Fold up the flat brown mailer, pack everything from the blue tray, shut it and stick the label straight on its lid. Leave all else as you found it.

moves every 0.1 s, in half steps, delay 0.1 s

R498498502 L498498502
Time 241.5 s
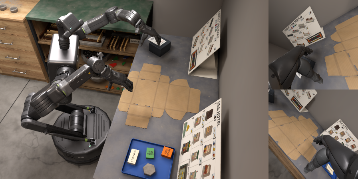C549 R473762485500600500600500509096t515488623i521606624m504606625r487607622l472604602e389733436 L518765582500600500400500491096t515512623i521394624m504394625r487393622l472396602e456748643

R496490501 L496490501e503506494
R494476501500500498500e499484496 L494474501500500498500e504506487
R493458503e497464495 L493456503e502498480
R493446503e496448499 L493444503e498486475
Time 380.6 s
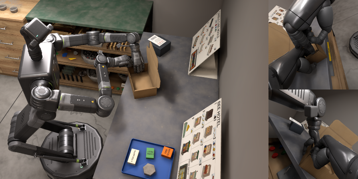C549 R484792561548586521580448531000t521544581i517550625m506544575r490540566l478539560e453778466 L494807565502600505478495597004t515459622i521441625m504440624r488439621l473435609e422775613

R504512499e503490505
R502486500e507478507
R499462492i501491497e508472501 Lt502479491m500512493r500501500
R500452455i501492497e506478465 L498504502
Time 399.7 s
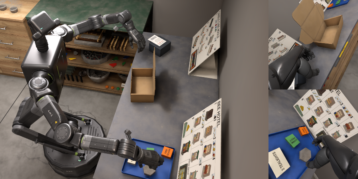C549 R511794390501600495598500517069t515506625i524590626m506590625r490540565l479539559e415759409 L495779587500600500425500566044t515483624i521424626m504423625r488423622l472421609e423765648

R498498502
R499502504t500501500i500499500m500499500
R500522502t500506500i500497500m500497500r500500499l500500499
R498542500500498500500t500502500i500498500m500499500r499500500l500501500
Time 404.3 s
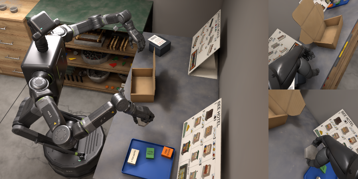C549 R504787452506600495598495519051t515513625i523579625m506579625r490542556l478541551e413761409 L494779588500600500425500566044t515483624i521424626m504423625r488423622l472421609e423766648

R485478613500500498500
R489484614501502496500
R494490613501504496500
R498494613500508498500
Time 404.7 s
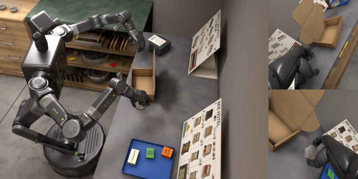C549 R502783479508600496598493518051t515513625i523579625m506579625r490542556l478541551e427761420 L494779588500600500425500566044t515483624i521424626m504423625r488423622l472421609e423765648

R502496612500510498500e562492574
R503498614501512496500
R503500614501512496500
R501502614500510498500
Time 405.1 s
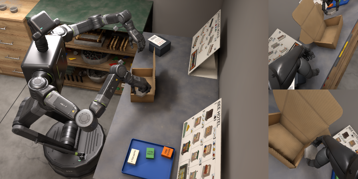C549 R502783500510599496599491511051t515513625i523579625m506579625r490542556l478541551e437760432 L495779588500600500425500566044t515483624i521424626m504423625r488423622l472421609e423766648

R502502612500510498500
R504500613501512496500e537490606
R505506609501512496500e529490607
R505532592500508502500e518506593
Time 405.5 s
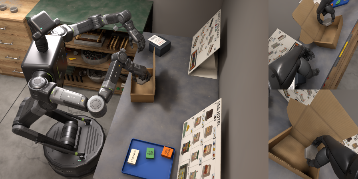C549 R504784524511599495599489503051t515513625i523579625m506579625r490542556l478541551e446759454 L495779588500600500425500566044t515483624i521424626m504423625r488423622l472421609e423765648

R505564570500506510500e508524577
R508590534501504514500e500540545
R506598509501502514500e494546521
R503574496502500511500e495536507
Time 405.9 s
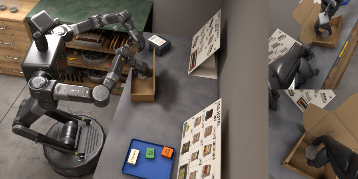C549 R505796540505600494600495498051t515513625i523579625m506579625r490542556l478541551e448763470 L494779588500600500425501566044t515483624i521424626m504423625r488423622l472421609e423765648

R499538496
R496516497
R498508500
hold
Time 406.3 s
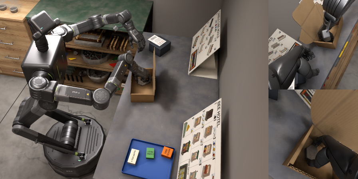C549 R505808540500600495600500498051t515513625i523579625m506579625r490542556l478541551e447769470 L494779588500600500425500566044t515483624i521424626m504423625r488423622l472421609e423765648

R498500498
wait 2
Rt501506499i500497500m500497499
Rt499500500i500499500m500499500
Rt500499500i500501500m500501500
Rt500499500i500502500m500502500
Rt500498500i500503500m500503500
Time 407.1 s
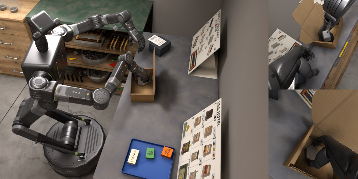C549 R505808540500600495600500498055t514511624i524581625m506581625r490542556l478541551e447769470 L494779588500600500425500566044t515483624i521424626m504423625r488423622l472421609e423766648

Rt500498500i500503500m500503500
Rt500494500i500508500m500506500r500500503l500500502
Rt501496500i500509500r500499504l500499503
Ri500508500r500497505l501498507
Ri500505500r500499506
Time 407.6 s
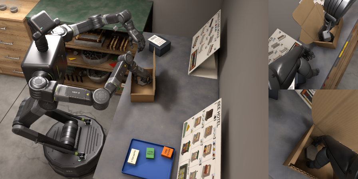C549 R505808540500600495600500498066t514506624i524588625m506586625r490541559l478540553e447769470 L494779588500600500425500566044t515483624i521424626m504423625r488423622l472421609e423766648

R498490498m500501500
R498474498i500501500r500501503l500500502
R496446497499500496500t500494500i500504500m500508500r500500502
R492412499498500487500t500489500i500508500m500516500l500500501
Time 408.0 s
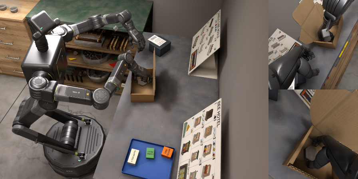C549 R506805540500600495600500498068t515506624i524591626m506587625r490541564l479539559e448768470 L495779588500600500425500566044t515483624i521424626m504423625r488423622l472421609e423766648

R489400484499504484500t500486499i500509500m500518499e507452485
R488406455501512486500m500510499r500500501
R489434425501522492500i500504500m500503500
R492464401501528496500t500498500
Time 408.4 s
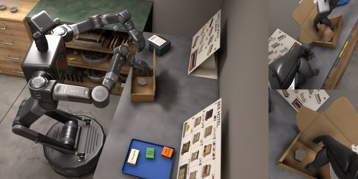C549 R504786534510599494599489492096t515492624i524601625m506604625r490540566l479539559e449760466 L494779588500600500425501566044t515483624i521424626m504423625r488423622l472421609e423766648

R492486389500530500500
R492496387499532504500m500499500e484500434
R492496389501532504500e481496438
R492496387501532504500e477498437
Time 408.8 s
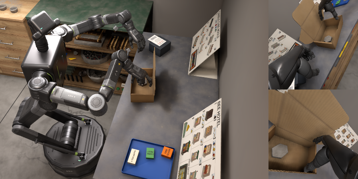C549 R503784511508599492595490470096t515491624i524603625m506604625r490540566l479539559e446759453 L495779588500600500425500566044t515483624i521424626m504423625r488423622l472421609e423766648

R492496389502532502500e476498441
R493496385500534502500e473480436
R492496389500534502500e469460433
R491500393502536502500e468456439
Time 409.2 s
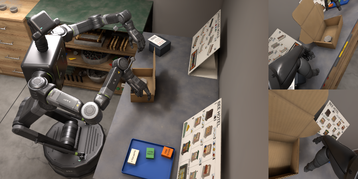C549 R501783488505600492585492448096t515491624i524603625m506603625r490540566l479539559e440758439 L494779588500600500425500566044t515483624i521424626m504423625r488423622l472421609e423766648

R490506401502538502500e469460450
R489506406502538500500e471466458
R489508417502538500500e476478467
R488512421502538500500e475482469
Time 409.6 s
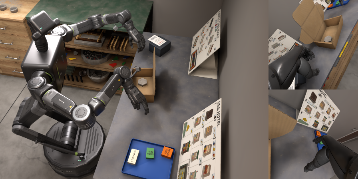C549 R499784467502600493568493427096t515491624i524603625m506603625r490540566l479539559e434749428 L494779588500600500425500566044t515483624i521424626m504423625r488423622l472421609e423765648

R488510421502540498500e475480471
R488510421502540498500e478484476
R486510420504540501500e480492478
R488510421502538498500e478488478
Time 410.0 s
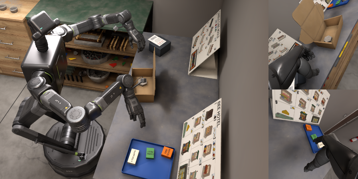C549 R497787451501600494545495411096t515491624i524603625m506603625r490540566l479539559e429746422 L494779588500600500425500566044t515483624i521424626m504423625r488423622l472421609e423766648

R488510423502538498500e479488480
R488510421502538498500e483498483
R488510423502538500500e484506485
R488512423502538500500e486506487
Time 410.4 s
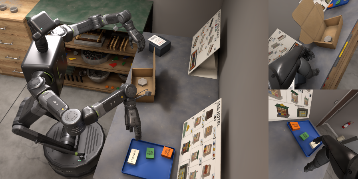C549 R495790434500600497518497402096t515491624i524603625m506603625r490540566l479539559e424744417 L494779588500600500425500566044t515483624i521424626m504423625r488423622l472421609e423766648

R488510423502538498500
R488510421502538498500
R486510420502540498500
R487510424502538498500
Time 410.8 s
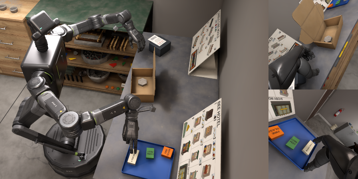C549 R493792417500600499490499401096t515491624i524603625m506603625r490540566l479539559e422746415 L494779588500600500425500566044t515483624i521424626m504423625r488423622l472421609e423765648

R489508439502530500500
R493502470500514500500
hold
hold
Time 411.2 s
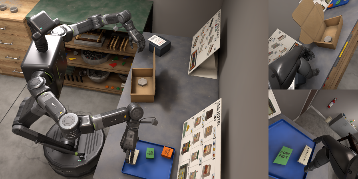C549 R491794407500600500473500404096t515491624i524603625m506603625r490540566l479539559e421747414 L495779587500600500425500566044t515483624i521424626m504423625r488423622l472421609e423765648

hold
hold
R502520500t500504501m500499500
R504544499t500508502i500497501m500496500r500500498l500500499
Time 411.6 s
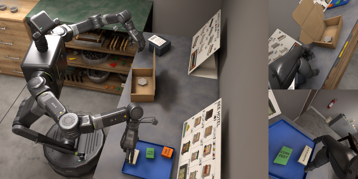C549 R491794407500600500473500404096t515491624i524603625m506603625r490540566l479539559e421747414 L494779588500600500425500566044t515483624i521424626m504423625r488423622l472421609e423765648

R502556498t500503501i500499500m500499500r499500500l501500500
R500550500t500498500i500499500m500499500r500500501
R498538500i500502499r500500501l500500501e500510500
R498520500i500505498
